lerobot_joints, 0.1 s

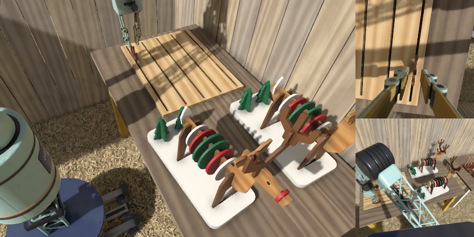R joints -34 43 104 0 33 125, 670 425 136, 0 0 -100, -100 2 0, 31. Torso joints 128. Base. Camera 336 -698 875, 31 57 -76, 89 -46 1
{"j1.pos": -33.7, "j2.pos": 42.7, "j3.pos": 104.2, "j4.pos": -0.2, "j5.pos": 33.1, "j6.pos": 124.7, "grip.pos": 18, "t1.pos": 128.1, "forward.pos": 0.0, "left.pos": 0.0, "turn_left.pos": 0.0}

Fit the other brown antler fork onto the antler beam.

{"j1.pos": -33.6, "j2.pos": 43.6, "j3.pos": 104.4, "j4.pos": -0.2, "j5.pos": 31.9, "j6.pos": 124.7, "grip.pos": 18, "t1.pos": 128.0, "forward.pos": 0.0, "left.pos": 0.0, "turn_left.pos": 0.0}
